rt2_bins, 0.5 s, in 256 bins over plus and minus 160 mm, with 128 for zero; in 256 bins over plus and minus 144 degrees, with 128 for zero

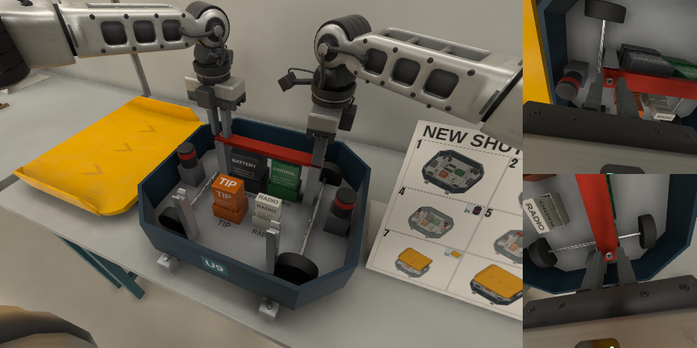R 505 45 170, 0 -1 -100, 100 -3 0, 20. L 515 269 172, 0 0 -100, -11 -99 0, 20. Base. Head 20 45. Camera 116 28 487, 67 24 -71, 34 -94 0

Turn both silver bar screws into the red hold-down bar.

0 128 128 128 128 128 184 210 128 128 128 128 128 184 210 128 128 128 128 128
